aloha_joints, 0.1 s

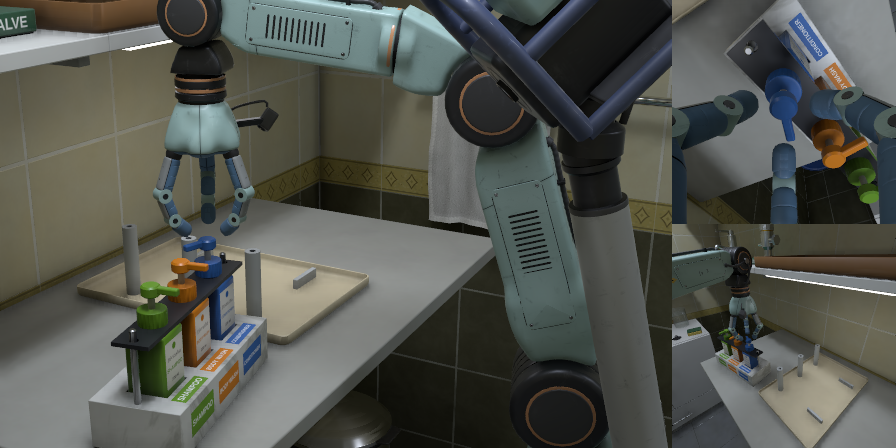R joints 9 -5 73 2 97 -105, 419 -50 1056, 0 0 -100, -12 99 0, 41, tips 0 -28 146, 24 14 146, -25 14 146. Torso joints 21. Base. Camera 207 1044 1428, 5 -95 -32, -100 -5 0
[0.163, -0.081, 1.282, 0.043, 1.700, -1.840, 0.29, 0.000, -0.028, 0.146, 0.024, 0.014, 0.146, -0.025, 0.014, 0.146, 0.021, 0.000, 0.000, 0.000]

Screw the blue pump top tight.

[0.162, -0.080, 1.281, 0.041, 1.701, -2.301, 0.29, 0.000, -0.028, 0.146, 0.025, 0.014, 0.146, -0.024, 0.014, 0.146, 0.021, 0.000, 0.000, 0.000]
